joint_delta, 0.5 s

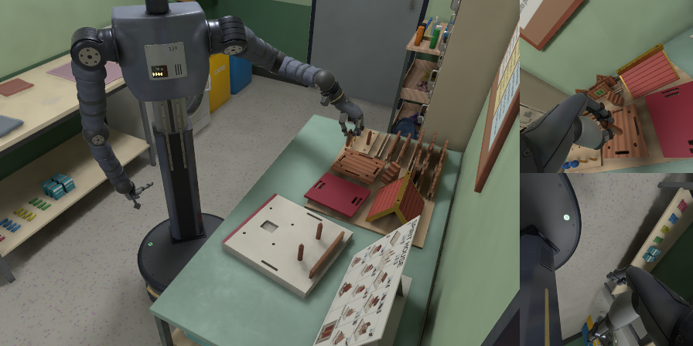R joints -6 13 -98 24 -83 32 -103, -157 -172 558, -63 68 -39, -27 -65 -71, 96, tips 15 -12 123, 21 106 124, 4 106 125, -13 107 122, -28 104 102. L joints -43 41 48 119 27 -74 49, 291 614 1021, 3 6 -100, -54 -84 -6, 6, tips 15 -36 124, 24 -56 126, 6 -58 125, -10 -43 56, -22 -42 51. Torso joints 843. Base. Camera 1388 -75 1821, -75 23 -62, 29 96 1

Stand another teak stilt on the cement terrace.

R501503497506497499506500 L588568321549482505517494t502482493i498510496m500508496r500500500l500500500 B500500500
